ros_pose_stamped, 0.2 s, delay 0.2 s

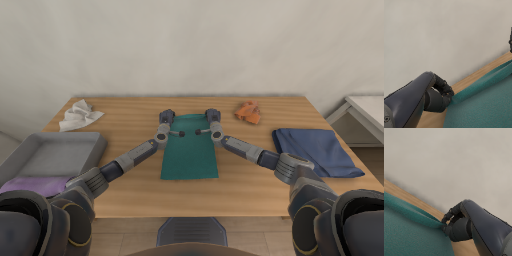R 683 -102 830, 70 10 -71, 71 -3 70, 0, tips 18 41 124, 25 56 127, 3 52 125, -13 47 121, -28 49 109. L 668 121 833, 70 -9 -71, -71 -3 -70, 0, tips 14 -49 121, 24 -55 126, 4 -56 126, -13 -48 121, -28 -51 109. Base. Head 0 52. Camera 110 0 1427, 62 0 -79, 0 -100 0
right_pose: {position: {x: 0.6829, y: -0.1015, z: 0.8300}, orientation: {x: 0.648, y: 0.658, z: 0.306, w: 0.232}}
right_gripper: {position: 0.0000}
right_thumb: {thumb_x: 0.0184, thumb_y: 0.0413, thumb_z: 0.1235}
right_index: {index_x: 0.0252, index_y: 0.0563, index_z: 0.1266}
right_middle: {middle_x: 0.0028, middle_y: 0.0524, middle_z: 0.1255}
right_ring: {ring_x: -0.0125, ring_y: 0.0470, ring_z: 0.1211}
right_little: {little_x: -0.0278, little_y: 0.0493, little_z: 0.1093}
left_pose: {position: {x: 0.6684, y: 0.1210, z: 0.8332}, orientation: {x: -0.649, y: 0.658, z: -0.303, w: 0.234}}
left_gripper: {position: 0.0000}
left_thumb: {thumb_x: 0.0138, thumb_y: -0.0487, thumb_z: 0.1209}
left_index: {index_x: 0.0242, index_y: -0.0547, index_z: 0.1259}
left_middle: {middle_x: 0.0037, middle_y: -0.0562, middle_z: 0.1259}
left_ring: {ring_x: -0.0128, ring_y: -0.0482, ring_z: 0.1213}
left_little: {little_x: -0.0277, little_y: -0.0508, little_z: 0.1095}
base: {forward: 0.0000, left: 0.0000, turn_left: 0.000}
head: {pan: -0.002, tilt: 0.902}

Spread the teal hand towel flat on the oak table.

right_pose: {position: {x: 0.6843, y: -0.1016, z: 0.8325}, orientation: {x: 0.663, y: 0.671, z: 0.268, w: 0.198}}
right_gripper: {position: 0.0056}
right_thumb: {thumb_x: 0.0150, thumb_y: 0.0352, thumb_z: 0.1245}
right_index: {index_x: 0.0212, index_y: 0.0589, index_z: 0.1257}
right_middle: {middle_x: 0.0038, middle_y: 0.0587, middle_z: 0.1254}
right_ring: {ring_x: -0.0125, ring_y: 0.0582, ring_z: 0.1223}
right_little: {little_x: -0.0277, little_y: 0.0603, little_z: 0.1093}
left_pose: {position: {x: 0.6697, y: 0.1204, z: 0.8355}, orientation: {x: -0.659, y: 0.674, z: -0.269, w: 0.196}}
left_gripper: {position: 0.0063}
left_thumb: {thumb_x: 0.0154, thumb_y: -0.0344, thumb_z: 0.1240}
left_index: {index_x: 0.0214, index_y: -0.0590, index_z: 0.1250}
left_middle: {middle_x: 0.0038, middle_y: -0.0582, middle_z: 0.1250}
left_ring: {ring_x: -0.0127, ring_y: -0.0574, ring_z: 0.1213}
left_little: {little_x: -0.0277, little_y: -0.0589, little_z: 0.1095}
base: {forward: 0.0002, left: 0.0000, turn_left: 0.000}
head: {pan: 0.000, tilt: 0.902}
